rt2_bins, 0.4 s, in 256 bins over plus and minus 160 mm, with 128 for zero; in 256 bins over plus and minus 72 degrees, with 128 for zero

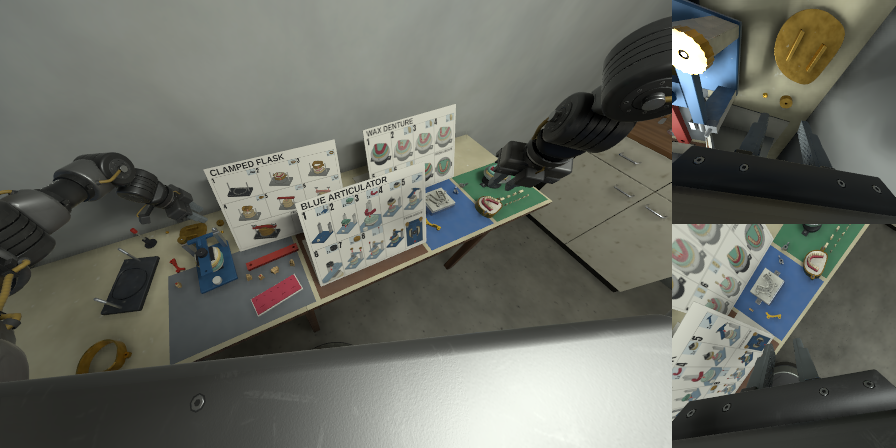R 464 -434 342, 32 -14 -94, -40 -91 0, 26. L 634 422 100, 23 -27 -94, 88 46 9, 42. Base. Camera 121 -6 728, 56 -5 -83, -9 -100 0

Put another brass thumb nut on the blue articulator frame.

0 128 128 128 128 128 128 194 135 123 106 122 133 146 158 128 128 128
